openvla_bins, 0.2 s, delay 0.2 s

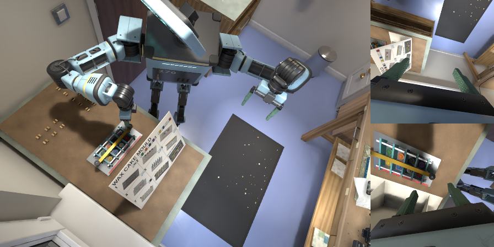R -284 -34 990, -17 39 91, -2 -92 39, 75. L 304 -58 853, -33 62 71, 84 53 -7, 110. Base. Camera 1974, 18 -39 -90

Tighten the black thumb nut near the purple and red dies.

done
